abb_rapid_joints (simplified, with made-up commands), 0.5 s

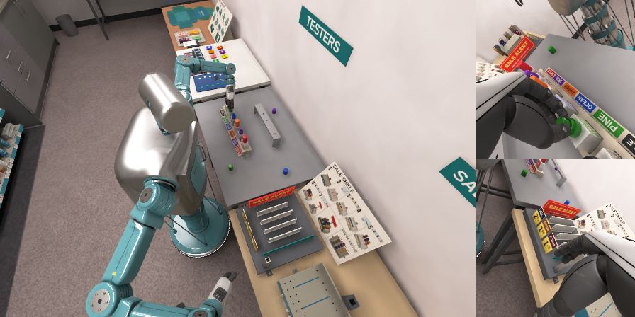R joints 123 116 -112 108 114 -81 -67, 280 -484 188, 0 0 -100, 51 86 0, 96, tips 15 -12 123, 24 105 124, 4 106 125. L joints 94 104 -109 83 131 -80 -111, 248 556 119, 1 -1 -100, -19 98 -1, 6, tips 17 -36 124, 24 -58 125, 6 -56 124. Torso joints 339. Base. Camera 355 -535 1114, -4 56 -83, 100 4 -2
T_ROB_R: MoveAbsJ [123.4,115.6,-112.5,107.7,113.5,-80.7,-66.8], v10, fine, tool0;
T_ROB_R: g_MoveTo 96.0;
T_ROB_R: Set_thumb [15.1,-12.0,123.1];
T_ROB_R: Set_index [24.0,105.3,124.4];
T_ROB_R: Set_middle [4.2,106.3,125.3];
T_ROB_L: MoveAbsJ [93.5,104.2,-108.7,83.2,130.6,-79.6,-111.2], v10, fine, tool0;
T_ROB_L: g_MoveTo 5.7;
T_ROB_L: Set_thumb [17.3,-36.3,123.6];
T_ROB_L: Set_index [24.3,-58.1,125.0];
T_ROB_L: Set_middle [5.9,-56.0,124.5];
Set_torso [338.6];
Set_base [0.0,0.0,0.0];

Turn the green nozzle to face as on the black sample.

T_ROB_R: Set_thumb [15.0,-12.0,123.1];
T_ROB_R: Set_index [23.2,105.6,124.3];
T_ROB_R: Set_middle [4.1,106.3,125.3];
T_ROB_L: MoveAbsJ [93.1,102.0,-108.4,81.6,129.6,-82.8,-115.6], v20, fine, tool0;
T_ROB_L: g_MoveTo 0.0;
T_ROB_L: Set_thumb [14.2,-49.3,118.6];
T_ROB_L: Set_index [22.7,-50.6,122.3];
T_ROB_L: Set_middle [5.9,-51.9,122.4];
Set_base [0.1,0.0,0.0];
